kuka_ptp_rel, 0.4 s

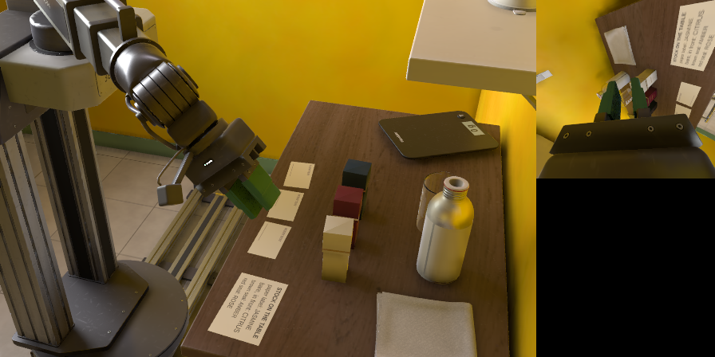R joints 43 75 65 32 -58 41, 572 -375 205, 69 -4 -72, -72 4 -69, 20. Torso joints 687. Base. Camera 770 -981 680, -24 79 -57, 96 30 0

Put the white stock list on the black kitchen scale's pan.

SET_torso({t1 -39.8})
